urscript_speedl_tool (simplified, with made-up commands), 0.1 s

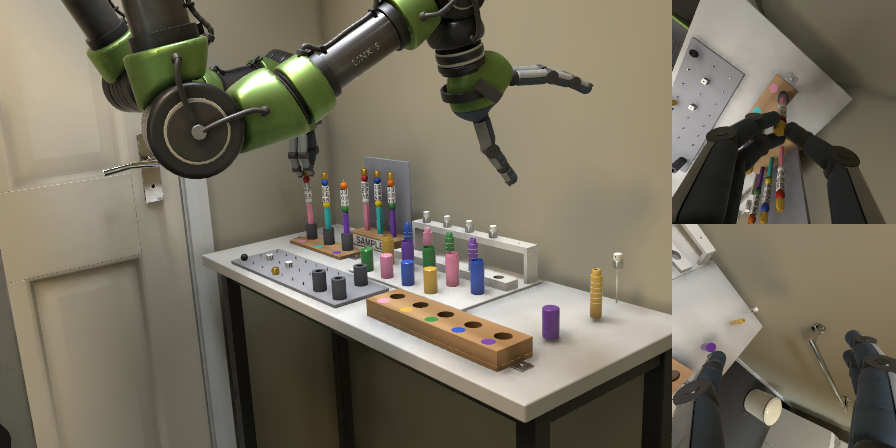R 266 116 927, 78 58 26, 61 -79 -5, 126, tips 0 -75 146, 12 74 147, -12 74 147. L -82 247 1553, 0 100 0, 38 0 92, 1, tips 0 9 145, 12 -13 147, -12 -5 145. Base. Camera 416, -2 24 97, 100 7 0

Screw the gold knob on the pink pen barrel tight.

right: speedl(in_tool([0.000, 0.000, 0.000, 0.00, 0.00, 0.00]), a=5)
right: rq_move(0)
right: set_thumb([0.000, 0.000, 0.000])
right: set_index([0.000, 0.000, 0.000])
right: set_middle([0.000, 0.000, 0.000])
left: speedl(in_tool([0.005, 0.000, 0.001, 0.02, -0.01, -1.81]), a=5)
left: rq_move(243)
left: set_thumb([0.000, 0.020, 0.002])
left: set_index([0.000, -0.020, 0.002])
left: set_middle([0.000, -0.018, 0.001])
set_base([0.000, 0.000, 0.00])
